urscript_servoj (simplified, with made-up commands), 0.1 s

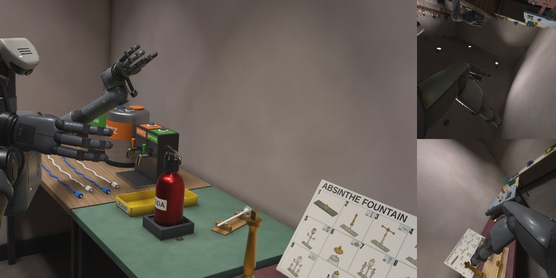R joints 0 49 87 123 -103 92 -108, 319 -484 453, 88 44 -19, 46 -88 8, 96, tips 17 -13 122, 29 106 123, 6 107 125, -18 107 121. L joints 7 72 20 128 0 21 -9, 454 205 555, 75 -28 60, 35 94 0, 96, tips 17 13 122, 29 -106 123, 6 -107 125, -18 -107 121. Torso joints 491. Base. Camera 377 -1412 681, 18 96 -24, 98 -16 7
right: servoj([0.0085, 0.8481, 1.5174, 2.1445, -1.7979, 1.6129, -1.8934])
right: rq_move(0)
right: set_thumb([0.017, -0.013, 0.122])
right: set_index([0.029, 0.106, 0.123])
right: set_middle([0.006, 0.107, 0.125])
right: set_ring([-0.018, 0.107, 0.121])
left: servoj([0.1284, 1.2577, 0.3460, 2.2402, -0.0017, 0.3734, -0.1601])
left: rq_move(0)
left: set_thumb([0.017, 0.013, 0.122])
left: set_index([0.029, -0.106, 0.123])
left: set_middle([0.006, -0.107, 0.125])
left: set_ring([-0.018, -0.107, 0.121])
set_torso([0.491])
set_base([0.000, 0.000, 0.0000])

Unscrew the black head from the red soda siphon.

right: servoj([0.0081, 0.8449, 1.5175, 2.1462, -1.7981, 1.6126, -1.8949])
left: servoj([0.0603, 1.3106, 0.3570, 2.2604, 0.2777, 0.2305, 0.0155])
set_torso([0.492])
set_base([0.000, 0.000, -0.0002])
